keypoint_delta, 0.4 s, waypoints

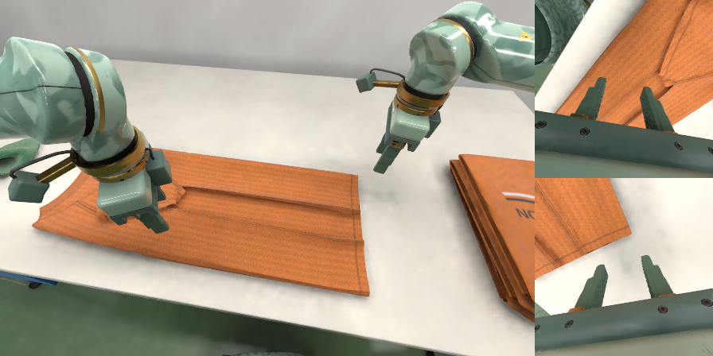R 233 334 313, -3 100 -2, 38 3 92, 48. L -175 317 181, -2 100 3, -33 -4 94, 48. Base. Head 0 52. Camera 1237, 0 79 62, 100 0 0

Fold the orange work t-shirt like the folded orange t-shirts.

R490520494466497519517502481 L637515475471500485518501513 E499500
